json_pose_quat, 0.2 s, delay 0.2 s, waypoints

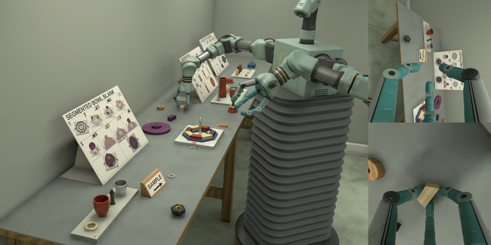R 405 -549 22, 9 -5 -99, -89 45 -10, 32, tips 0 -27 147, 20 12 146, -18 11 146. L 524 350 341, 81 -11 -57, 58 6 81, 45, tips 0 30 146, 26 -16 147, -26 -16 147. Base. Camera 1123 1477 778, -31 -88 -37, -94 33 1
{"right": {"position": [0.405, -0.549, 0.022], "rotation": [0.027, -0.521, 0.852, -0.044], "gripper": 0.032, "thumb": [0.000, -0.027, 0.147], "index": [0.020, 0.012, 0.146], "middle": [-0.018, 0.011, 0.146]}, "left": {"position": [0.524, 0.350, 0.341], "rotation": [0.368, 0.628, 0.627, 0.279], "gripper": 0.045, "thumb": [0.000, 0.030, 0.146], "index": [0.026, -0.016, 0.147], "middle": [-0.026, -0.016, 0.147]}, "base": [0.000, 0.000, 0.000]}

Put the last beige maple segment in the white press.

{"right": {"position": [0.405, -0.540, 0.045], "rotation": [0.027, -0.518, 0.854, -0.044], "gripper": 0.009, "thumb": [0.000, -0.016, 0.143], "index": [0.010, 0.006, 0.142], "middle": [-0.009, 0.004, 0.142]}, "left": {"gripper": 0.046, "index": [0.027, -0.016, 0.147], "middle": [-0.027, -0.016, 0.147]}, "base": [0.000, -0.001, 0.001]}
